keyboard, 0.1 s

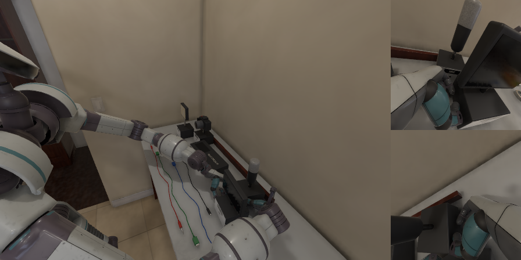R 275 765 575, -47 46 75, 77 62 10, 11, tips 21 35 132, 26 79 134, 8 54 93. L 148 775 591, 12 64 -75, -94 -17 -30, 11, tips 23 -36 133, 26 -80 133, 8 -54 93. Base. Camera 805, 0 51 86, 100 1 0

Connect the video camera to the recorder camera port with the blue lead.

R> a1 w1 z6 index 0 1 0 L> d2 s4
